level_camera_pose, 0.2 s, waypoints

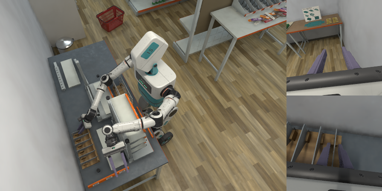R -570 1659 704, -56 79 -26, -42 0 91, 27. L -133 1226 265, 33 47 -82, -93 0 -37, 54. Base. Camera 1709, -1 84 54, 100 1 0
R358915426444579474458500591027 L467807316533547418407500463054 B500500500

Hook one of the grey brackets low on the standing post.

R358915426444579474458500591000 L467807316532547418407500463054
